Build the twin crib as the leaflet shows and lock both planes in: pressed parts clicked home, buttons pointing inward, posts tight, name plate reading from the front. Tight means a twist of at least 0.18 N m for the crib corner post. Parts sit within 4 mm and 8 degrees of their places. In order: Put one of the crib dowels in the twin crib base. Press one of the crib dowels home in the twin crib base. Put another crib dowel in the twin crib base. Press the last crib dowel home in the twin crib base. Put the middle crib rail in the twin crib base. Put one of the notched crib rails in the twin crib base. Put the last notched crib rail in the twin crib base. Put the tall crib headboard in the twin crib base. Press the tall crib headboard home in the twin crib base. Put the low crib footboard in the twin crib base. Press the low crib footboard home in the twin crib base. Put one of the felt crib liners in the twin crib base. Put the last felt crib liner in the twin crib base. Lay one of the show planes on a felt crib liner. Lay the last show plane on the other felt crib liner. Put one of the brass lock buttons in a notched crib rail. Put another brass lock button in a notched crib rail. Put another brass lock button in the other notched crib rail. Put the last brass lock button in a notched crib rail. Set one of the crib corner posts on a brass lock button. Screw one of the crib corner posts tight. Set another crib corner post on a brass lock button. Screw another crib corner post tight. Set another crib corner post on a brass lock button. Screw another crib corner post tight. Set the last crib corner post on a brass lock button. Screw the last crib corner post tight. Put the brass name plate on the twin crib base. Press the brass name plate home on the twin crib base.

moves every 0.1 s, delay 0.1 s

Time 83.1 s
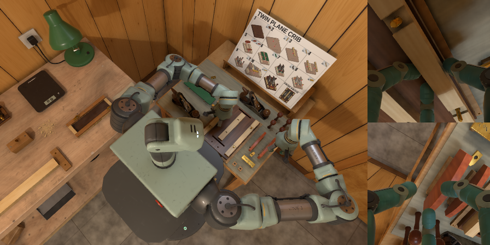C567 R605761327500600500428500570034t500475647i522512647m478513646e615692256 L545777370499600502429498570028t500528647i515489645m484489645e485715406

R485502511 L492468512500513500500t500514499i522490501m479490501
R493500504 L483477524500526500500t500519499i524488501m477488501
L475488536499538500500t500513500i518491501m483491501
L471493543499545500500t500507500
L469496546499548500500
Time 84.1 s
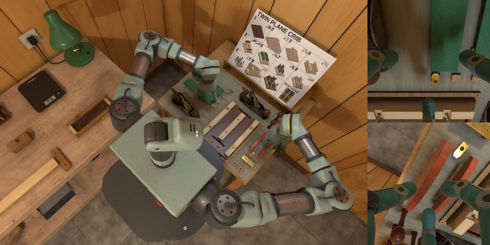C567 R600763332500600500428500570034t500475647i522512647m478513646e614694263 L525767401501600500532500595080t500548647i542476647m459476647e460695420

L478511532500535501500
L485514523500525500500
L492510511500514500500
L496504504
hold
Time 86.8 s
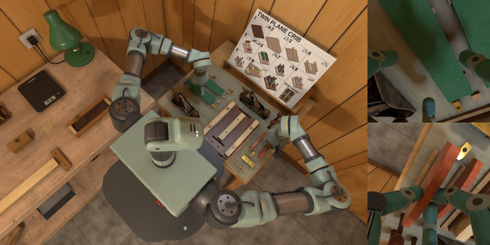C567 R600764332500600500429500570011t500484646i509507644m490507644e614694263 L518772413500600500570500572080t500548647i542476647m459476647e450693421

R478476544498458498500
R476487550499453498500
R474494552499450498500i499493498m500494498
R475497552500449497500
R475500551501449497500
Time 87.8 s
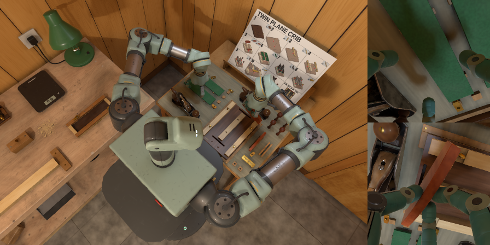C567 R580757374506600503419507442011t500483646i510506645m490506644e599683307 L517772413500600500570500572080t500548647i542476647m459476647e450692421

R497518505501493500500
hold
hold
hold
hold
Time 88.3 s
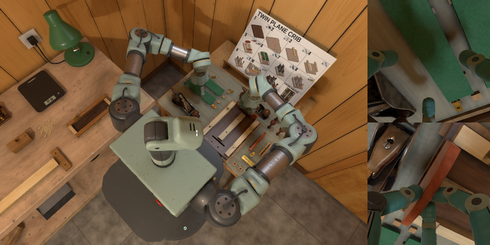C567 R578765379506600505430507429011t500483646i510506645m490506645e596688311 L518772413500600500570500572080t500548647i542476647m459476647e450692421

R500499498
R500500497500500502500
R500502497500499504500t500511495m499494499
R500503497500499504500
R500503498
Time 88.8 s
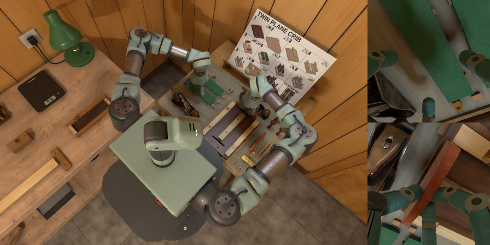C567 R578765379504600505430506429011t500483646i510506645m490506645e596689310 L517772413500600499570500572080t500548647i542476647m459476647e450692421

R499502498
R499501499
R499501499
hold
R500501498
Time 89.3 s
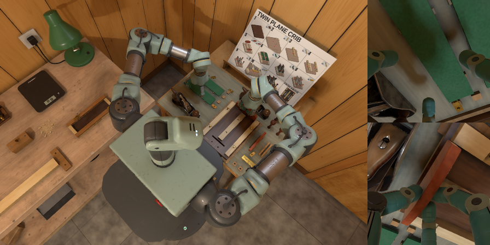C567 R578767379502600505430504428011t500483646i510506645m490506645e596690310 L517772413500600499570500572080t500548647i542476647m459476647e450692421

R500502498
R500499498
Rt500508496i494496496m505497496
hold
hold
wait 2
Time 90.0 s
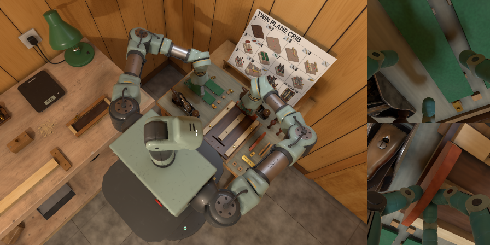C567 R578767379502600505430504428009t500484646i508507644m492507643e596690310 L518772413500600499570500572080t500548647i542476647m459476647e450693421

R499497498
R500495498
R500493499
hold
hold
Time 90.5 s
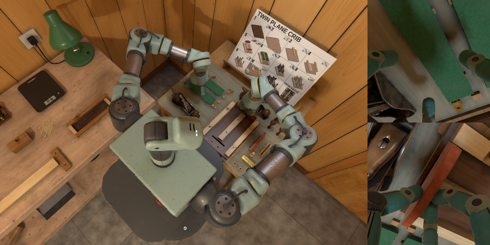C567 R578766379502600505430504428009t500484646i508507644m492507643e596689310 L517772413500600499570500572080t500548647i542476647m459476647e450692421

hold
hold
R500500498502501499500
R499501498503501497500
hold
R500501498
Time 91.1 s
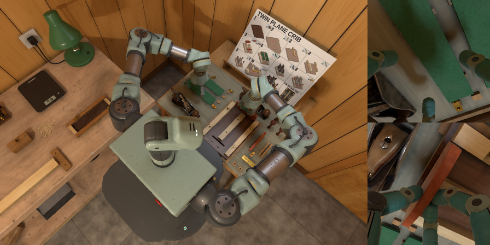C567 R578766379503600506430506429009t500484646i508507644m492507643e597689310 L517772413500600499570500572080t500548647i542476647m459476647e450692421

hold
R500501498
R500501498
R500501498
R500502498
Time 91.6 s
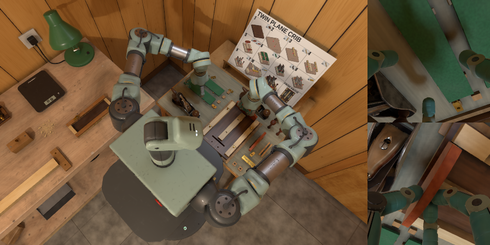C567 R578767379504600507430508429009t500484646i508507644m492507643e597690309 L517772413500600499570500572080t500548647i542476647m459476647e450692421

R500503498
hold
R500498498
hold
hold
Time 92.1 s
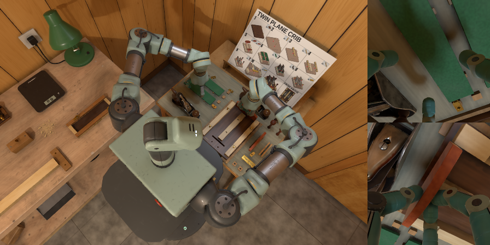C567 R578767379504600507430508429008t500484646i507507643m492507642e597690309 L517772413500600500570500572080t500548647i542476647m459476647e450693421

hold
hold
hold
R499496499
R499494499
R500494499
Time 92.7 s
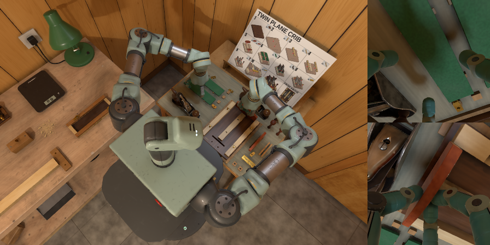C567 R578767379504600507430508429008t500484646i507507643m492507642e597690309 L517772413500600499570500572080t500548647i542476647m459476647e450693421

R500496498
hold
hold
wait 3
R499500499501500499500
R499501498502499499500
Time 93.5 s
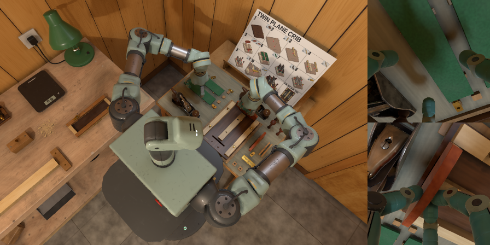C567 R578766379504600507430508429008t500484646i507507643m492507642e597689309 L517772413500600499570500572080t500548647i542476647m459476647e450692421

R499502498502499499500
R500501498
R500501498
hold
R500501498
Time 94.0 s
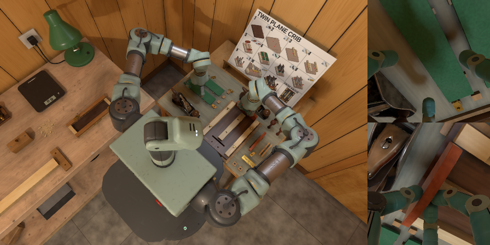C567 R578767379505599509431510429008t500484646i507507643m492507642e597690309 L517772413500600499570500572080t500548647i542476647m459476647e450692421

hold
R500502498
R500504498
R500498498
hold
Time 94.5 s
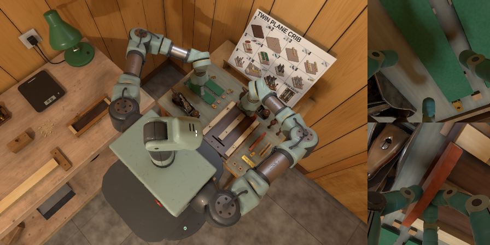C567 R578767379505599509431510429008t500484646i507507643m493507642e597690309 L517772413500600500570500572080t500548647i542476647m459476647e450692421

hold
hold
hold
hold
R499496499
R499494499
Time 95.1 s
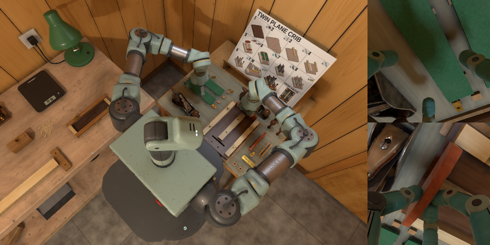C567 R578767379505599509431510429008t500484646i507507643m493507642e597690309 L517772413500600499570500572080t500548647i542476647m459476647e450693421

R499494499
hold
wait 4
R501498498
hold
hold
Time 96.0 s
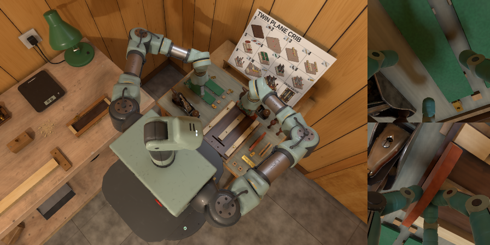C567 R578766379505599509431510429008t500484646i507507643m493507642e597689309 L517772413500600499570500572080t500548647i542476647m459476647e450692421

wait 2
R500500499501500499500
R500501499
hold
R499501498501500500500
R499501499
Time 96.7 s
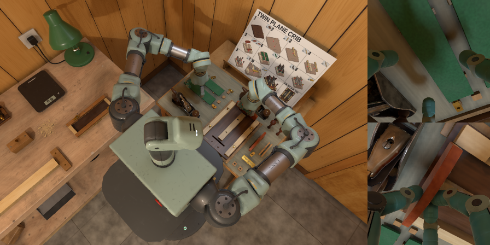C567 R578766379506599510431511429008t500484646i507507643m493507642e597689309 L517772413500600499570500572080t500548647i542476647m459476647e450693421

R500501498
R500500499
R500501498
R500502499
R500503498
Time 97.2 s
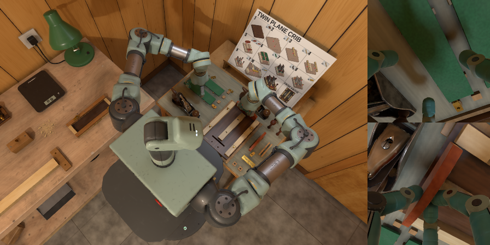C567 R578767379506599510431512429008t500484646i507507643m493507642e597690308 L517772413500600499570500572080t500548647i542476647m459476647e450692421

hold
hold
hold
Rm502496499
Rt500505498i500497499m499497500
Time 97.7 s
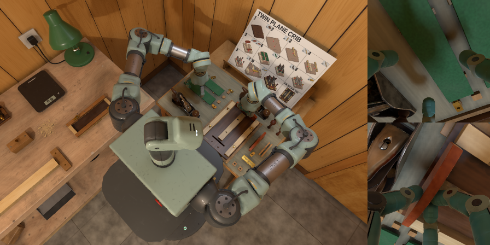C567 R578768379506599510431512429008t500484646i507507643m493507642e597691308 L517772413500600499570500572080t500548647i542476647m459476647e450693421

Rt500500499i506500502m494500503
Rt500497501i510502503m491502504
Rt500497501i511503504m490503504
Rt500498501i509503503m492503503
Ri504501501m497501501
